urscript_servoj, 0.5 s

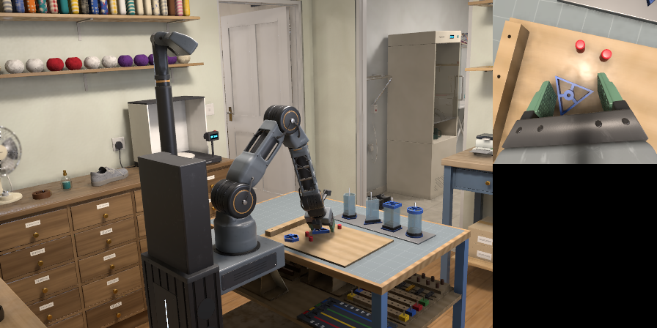R joints 6 37 127 135 27 17, 515 12 33, 59 26 -76, 41 -91 1, 70. Torso joints 555. Base. Camera -852 -1131 695, 64 74 -22, 75 -66 -6
servoj([0.1052, 0.6391, 2.2147, 2.3569, 0.4698, 0.3028])
rq_move(65)
set_torso([0.555])
set_base([0.000, 0.000, 0.0000])

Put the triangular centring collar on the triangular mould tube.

servoj([0.1054, 0.6420, 2.2129, 2.3591, 0.4707, 0.3009])
rq_move(109)
set_base([0.000, 0.000, 0.0005])
